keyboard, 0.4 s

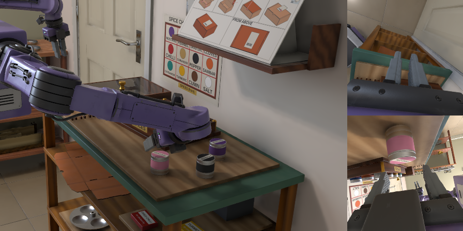R -13 528 1204, -38 59 71, -88 0 -47, 68. L -449 463 1939, 11 98 18, 72 -20 66, 18. Base. Camera 1466, 2 35 94, 100 -5 0

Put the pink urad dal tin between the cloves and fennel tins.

R> f22
